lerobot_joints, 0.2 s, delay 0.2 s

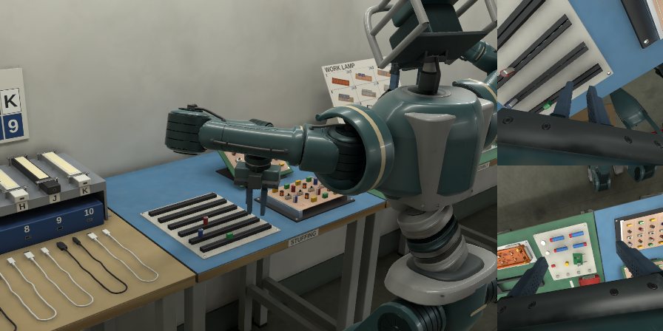R joints 129 76 -93 120 -63 115 -130, 311 -332 309, 0 0 -100, 0 100 0, 110. L joints 100 50 -112 126 -94 74 25, 359 180 63, 1 -1 -100, -76 -65 0, 23. Torso joints 353. Base. Camera -688 1099 732, 71 -60 -37, -64 -77 3
{"right_j1.pos": 128.8, "right_j2.pos": 76.1, "right_j3.pos": -92.6, "right_j4.pos": 119.8, "right_j5.pos": -62.7, "right_j6.pos": 114.9, "right_j7.pos": -130.3, "right_grip.pos": 100, "left_j1.pos": 99.5, "left_j2.pos": 50.4, "left_j3.pos": -112.1, "left_j4.pos": 125.7, "left_j5.pos": -94.1, "left_j6.pos": 73.6, "left_j7.pos": 25.2, "left_grip.pos": 21, "t1.pos": 353.4, "forward.pos": 0.0, "left.pos": 0.0, "turn_left.pos": 0.0}

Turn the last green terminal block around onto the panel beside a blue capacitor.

{"right_j1.pos": 128.9, "right_j2.pos": 75.9, "right_j3.pos": -92.5, "right_j4.pos": 119.5, "right_j5.pos": -62.6, "right_j6.pos": 115.1, "right_j7.pos": -130.3, "right_grip.pos": 100, "left_j1.pos": 101.3, "left_j2.pos": 63.4, "left_j3.pos": -115.7, "left_j4.pos": 126.6, "left_j5.pos": -95.7, "left_j6.pos": 74.1, "left_j7.pos": 53.6, "left_grip.pos": 21, "t1.pos": 351.6, "forward.pos": -0.1, "left.pos": 0.1, "turn_left.pos": 0.0}
